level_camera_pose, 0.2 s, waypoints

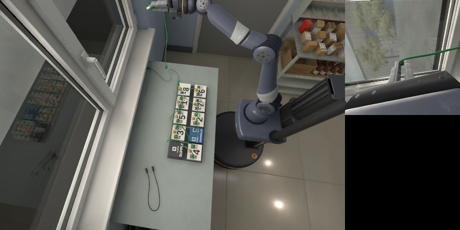R -85 537 760, -98 12 15, 15 97 19, 12. Base. Camera 1935, -1 93 38, 100 1 0
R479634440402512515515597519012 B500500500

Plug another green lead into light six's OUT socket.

R479634440402512515515597519000
